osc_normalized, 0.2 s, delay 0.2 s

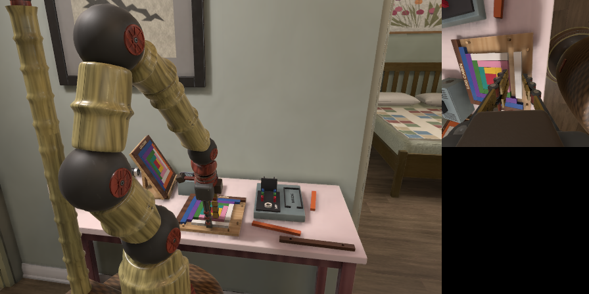R 352 24 41, 27 8 -96, -93 -25 -28, 33. Base. Camera -419 -391 596, 85 41 -33, 43 -90 -1

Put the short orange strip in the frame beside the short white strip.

[0.016, 0.013, 0.003, -0.001, -0.008, -0.001, 0.50, 0.000, 0.000, 0.000]
